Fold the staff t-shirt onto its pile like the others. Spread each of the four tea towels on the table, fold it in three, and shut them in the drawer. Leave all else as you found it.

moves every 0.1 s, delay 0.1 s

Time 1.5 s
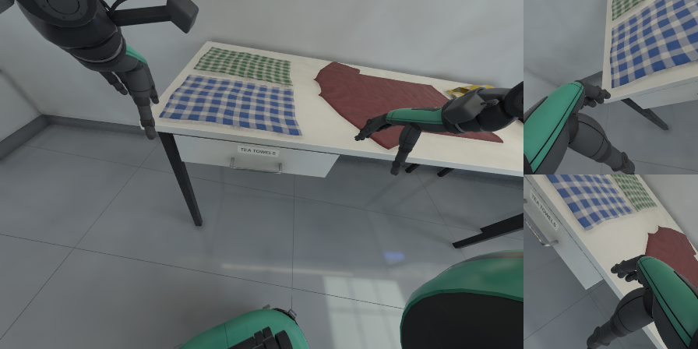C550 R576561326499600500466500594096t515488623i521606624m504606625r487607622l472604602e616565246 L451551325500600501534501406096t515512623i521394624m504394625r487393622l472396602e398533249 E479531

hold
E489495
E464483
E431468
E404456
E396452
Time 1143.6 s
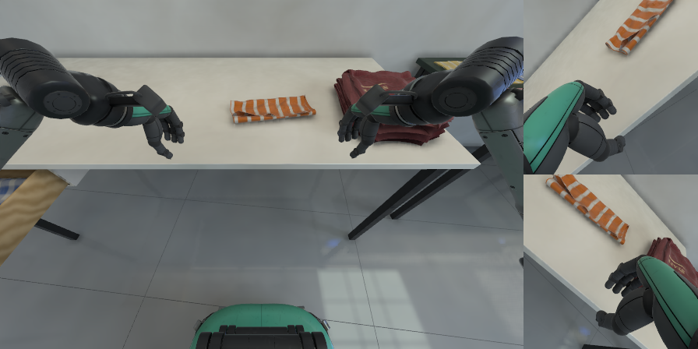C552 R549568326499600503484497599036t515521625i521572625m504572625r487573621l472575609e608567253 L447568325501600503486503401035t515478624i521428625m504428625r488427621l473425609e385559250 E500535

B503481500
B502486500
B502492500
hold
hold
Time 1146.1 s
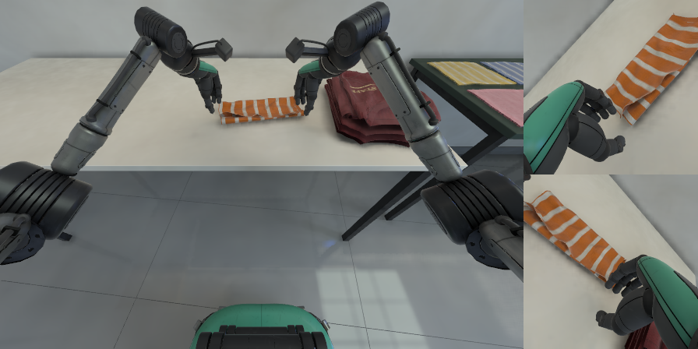C552 R526567369499600503475497597036t515521625i521572625m504572625r487573621l472575609e577558283 L464568374501600504486504401035t515478624i521428625m504428625r488427621l473425609e418555283 E500535

R492513550500498500500 L512512538
R494515551500498500500 L511513536
R496515548501498501500 L509513532
R498513542501498501500 L507512526
R499509531 L504509518
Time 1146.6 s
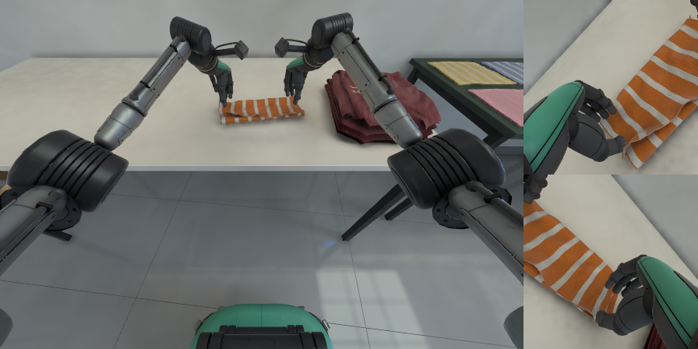C552 R522575392499600501470498596036t515521625i521572625m504572625r487573621l472575609e559544291 L470575391500600503486503401035t515478624i521428625m504428625r488427621l473425609e434547289 E500535

R500506520 L502506511
R501503510502500500500 L501503505
L501501502
hold
hold
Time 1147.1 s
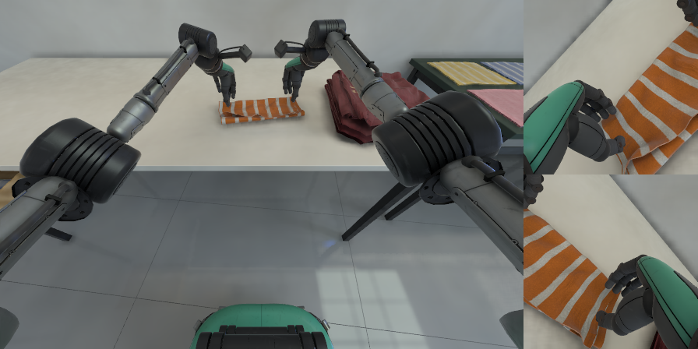C552 R522577398499600503470497595036t515521625i521572625m504572625r487573621l472575609e552537292 L470577394500600503486503401035t515478624i521428625m504428625r488427621l473425609e437545290 E500535

R500502500 L500500500
R500503500 L500502500
R500507500 L500505500
R500509500 L500508500
R500512500 L500511500
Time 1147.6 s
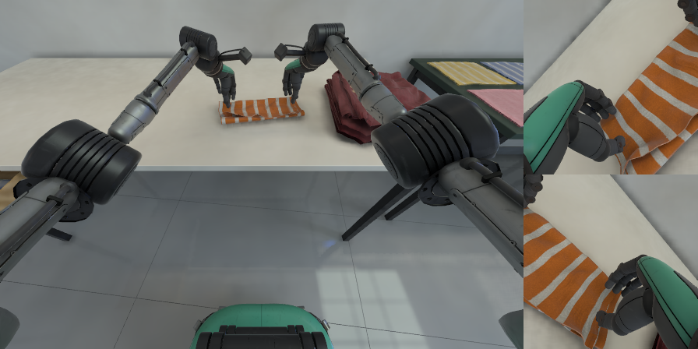C552 R522579398499600503470497595036t515521625i521572625m504572625r487573621l472575609e552538292 L470578394500600503486503401035t515478624i521428625m504428625r488427621l473425609e437545290 E500535

R500512500 L500512499
R499513499 L500512499
R500513499 L500511500
R500513500 L500511500
R501511500 L500510499
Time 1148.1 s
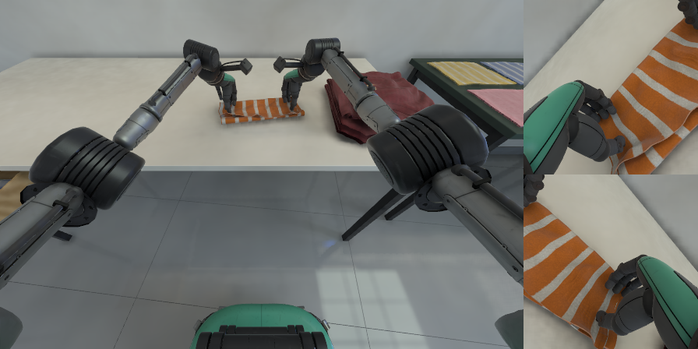C552 R522586398499600503470497595036t515521625i521572625m504572625r487573621l472575609e551541292 L471585394500600504486504401035t515478624i521428625m504428625r488427621l473425609e438548289 E500535

R499508500 L499508499
R500504500 L499504500
L499504500
hold
hold
L499503500t499500501
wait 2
L499503500
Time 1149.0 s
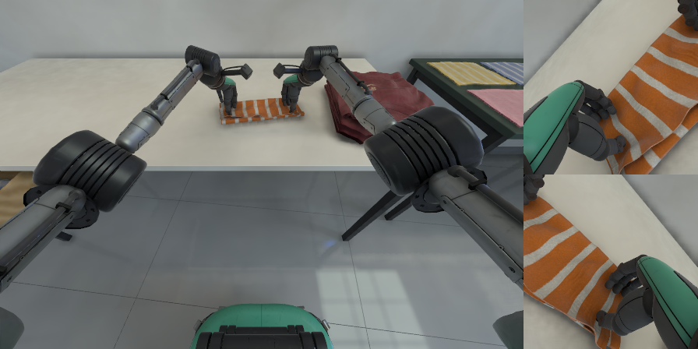C552 R522588398499600503470497595036t515521624i521572625m504572625r487573621l472575609e550541292 L471586394500600504486504401035t515478625i521428625m504428625r488427621l473425609e438549290 E500535

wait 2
R500501499 L499503498m500500501
R500502495 L499503495499500500500t499501500
R500502490 L499503491
R499502485500501500500t500499500 L500503486e483511495
R499502481e525525491 L500503482499501500500t500502499e480514492
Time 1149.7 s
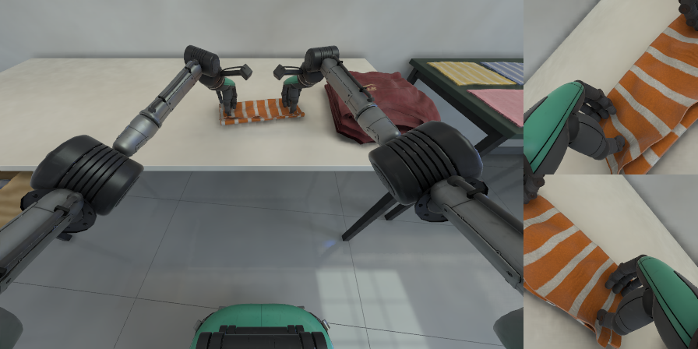C552 R522588394499600503471497595034t515523624i521572625m504572625r487573621l472575609e557549290 L470586391500600504486504401035t514478625i521428625m504427626r488427621l473425609e434552288 E500535

R499502478 L500503479e480514491
R500502476499501500500t500497500 L500503479499501500500
R500502475t501496500 L500503479499501500500t501502500m500501500
R500502476t501495501 L500503479499501500500
R499502477500501500500 L500503478499501500500
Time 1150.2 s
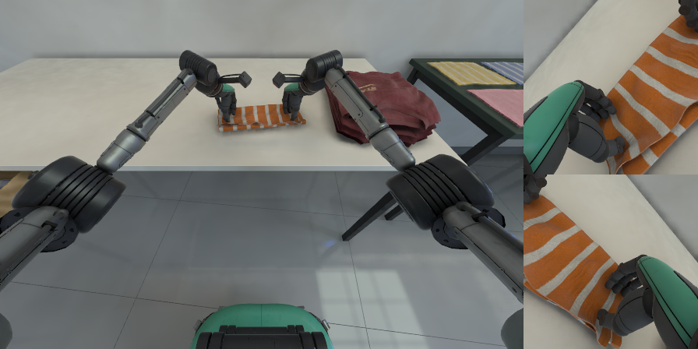C552 R522588384499600503472497596034t515523623i521572625m504572625r487573621l472575609e566557286 L471586382500600504484504401036t515479624i521428625m504427626r488427621l473425609e426557285 E500535

R499502477 L500503478t501501501
R499503476499501500500t501496501 L500503479499501500500
R500503476 L500503479
R500503477499501500500t501495501 L501503479498501500500
R500503477 L500503479498501500500t500501500m500501499
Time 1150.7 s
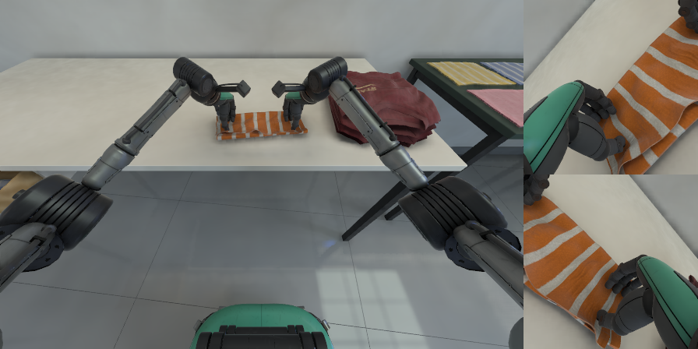C552 R522588372500600503474497596035t515523624i521572625m504572625r487573621l472575609e575566280 L471586371500600504483504402036t515479624i521428625m504427626r488427621l473425609e418563279 E500535

R499503477500501500500 L501503479
R500503476 L500503478499501500500
R500503476499501500500t501495501 L501503478
R500504476499501500500 L500502479499502500500
R499504477 L501503479t501503501m501501501
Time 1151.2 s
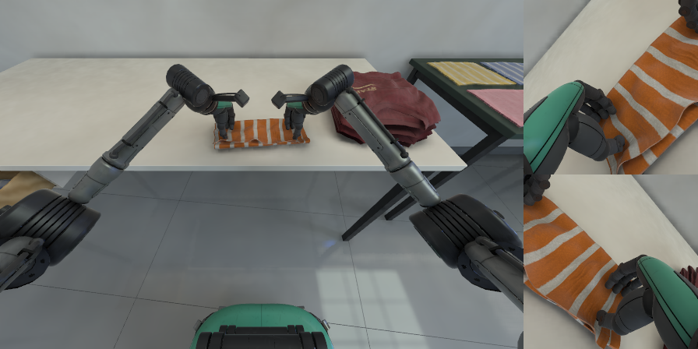C552 R522587361500600503475497597036t515521625i521572625m504572625r487573621l472575609e579569276 L471586361500600504481504402034t515477624i521428625m504428625r488427621l473425609e414566275 E500535

R499504477500501500500e512506489 L500502479
R499504476 L501503479499501500500
R500504476499501500500 L500503479
R500504476499501500500t501494500 L501503479499501500500m499500500
R500504477 L500503479499501500500t500503500e488502490
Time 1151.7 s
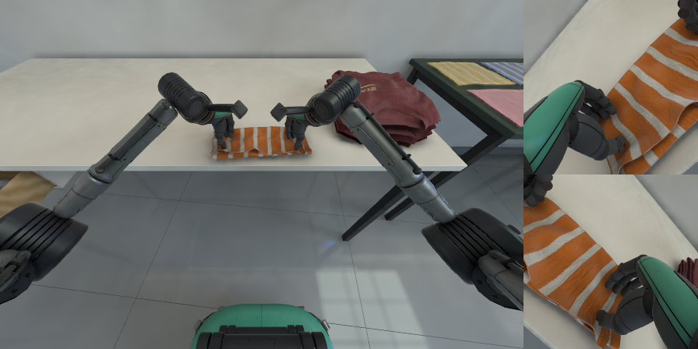C552 R522587348500600503477497597035t515522624i521572625m504572625r487573621l472575609e585573270 L471586350500600504479504402035t515478625i521428625m505428625r488427621l473425609e408569269 E500535

R499504477500501500500 L501503479
R500504476 L500503478499501500500
R499503476500501500500t501497500r500498500l500498500 L501503479499501500500
R500504478499501500500t500504500i500498500m500499500r500494500l500494500 L500503481499501500500
R499504482t501509499i500496500m500498500 L500503483499501500500
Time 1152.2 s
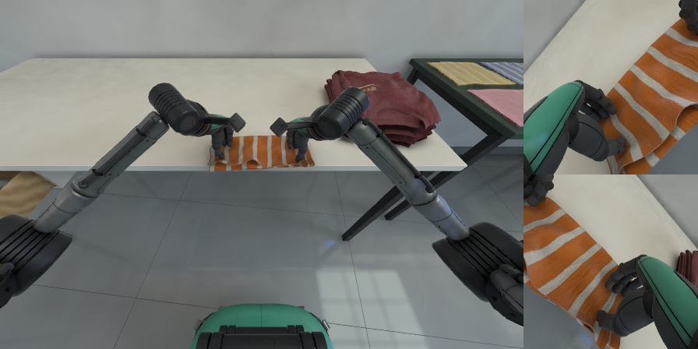C552 R522587337500600503479497598034t515523623i521572625m504572625r487571621l472573609e589575264 L472586340501600504478504403036t515479624i521428625m504428625r488427621l473425609e403570265 E500535

R500503487t501510498i500494499m500497499 L500503487
R500503491500501500500t501504499r500497500l500497500 L500503492
Rt500500501m500498500r500497500l500497500
Rt500496502i500500501 L500503498t501501500
hold
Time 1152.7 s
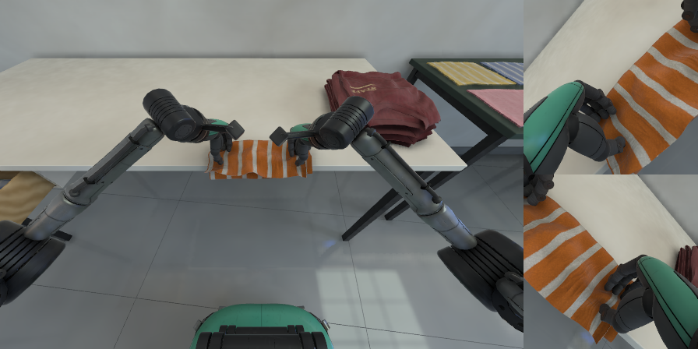C552 R522588333500600503480497598024t515529623i521567625m504569625r487565621l472567609e590576263 L472586337501600504477504403036t515479624i521428625m504428625r488427621l473425609e402570263 E500535

Rt500497501r500498500l500498500
Ri500499500m500499500l500498500
Rr500498500l500498500
R500502500t500499500 Lt501501501
R500499500t500493501i500506501m500505501r500507502l500505501
R500494499500499500500t500480502i500519502m500518502r500522502l499518501 Lm501500501
R500486499501500501500t500472500i500528500m500522501r500529501l499528498
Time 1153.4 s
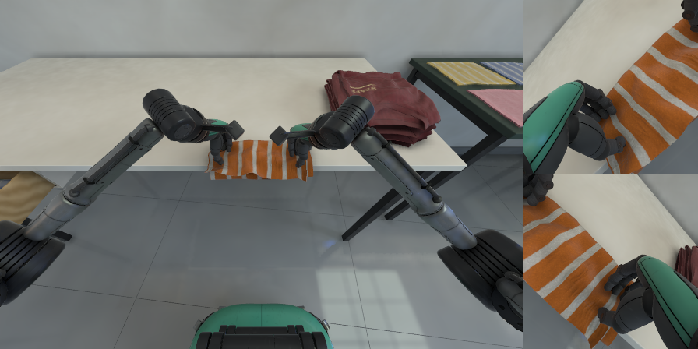C552 R522587333500600503480497598039t515520625i521574626m504575626r487571623l472572610e590576263 L472586336501600503477503403036t515479625i521428625m504428625r488427621l473425609e402570263 E500535

R500479499502500501500t500477499i500523499m500519500l499523497 Lm501500500
R500482497505500501500m500513499r500513498l501513497
R501490494509500501500r500507498l501506498
R502498491512501502500 Lt500501500
R502501488514501503500 Lm499500501
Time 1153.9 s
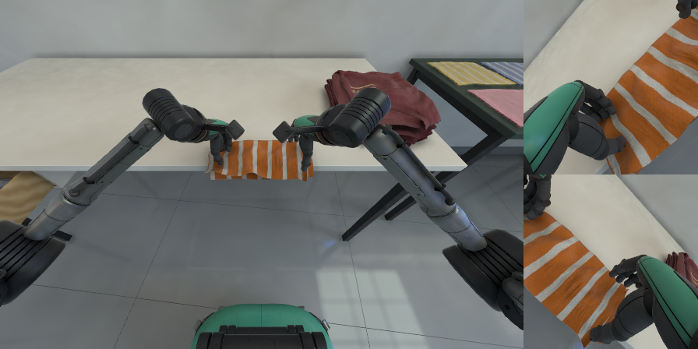C552 R522580331497599515480485597084t515497624i521597626m504596625r487596621l472597606e593576260 L471586336501600503477503403036t515479625i521428625m505428625r488427621l473425609e402570263 E500535

R501503486514501503500
R501503485515501503500 Lt500501499
R501503485515501503500
R501503486514501503500e517500472 Lm500499500
R501504488514500503500e515499473 Lt501500500
